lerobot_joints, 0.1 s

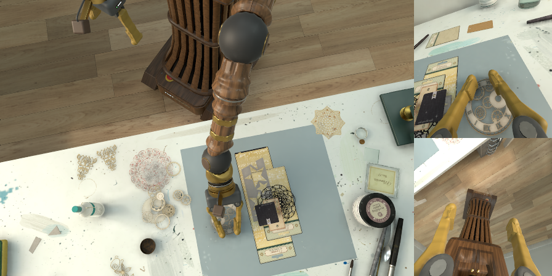R joints 119 5 80 84 118 87 -105, 428 41 275, 0 0 -100, 0 -100 0, 100. L joints 100 13 -7 64 -124 -27 -31, 660 504 21, 59 58 -56, 70 -71 0, 24. Torso joints 334. Camera 659 434 908, -19 -13 -97, -55 84 0
{"right_j1.pos": 118.8, "right_j2.pos": 5.3, "right_j3.pos": 80.0, "right_j4.pos": 83.9, "right_j5.pos": 118.4, "right_j6.pos": 86.6, "right_j7.pos": -104.7, "right_grip.pos": 100, "left_j1.pos": 100.3, "left_j2.pos": 13.1, "left_j3.pos": -7.0, "left_j4.pos": 64.2, "left_j5.pos": -123.6, "left_j6.pos": -26.7, "left_j7.pos": -31.1, "left_grip.pos": 24, "t1.pos": 333.9}

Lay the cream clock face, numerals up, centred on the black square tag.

{"right_j1.pos": 118.8, "right_j2.pos": 5.3, "right_j3.pos": 80.0, "right_j4.pos": 83.9, "right_j5.pos": 118.4, "right_j6.pos": 86.6, "right_j7.pos": -104.7, "right_grip.pos": 100, "left_j1.pos": 103.5, "left_j2.pos": 12.2, "left_j3.pos": -5.8, "left_j4.pos": 72.8, "left_j5.pos": -129.3, "left_j6.pos": -31.4, "left_j7.pos": -24.7, "left_grip.pos": 24, "t1.pos": 333.8}
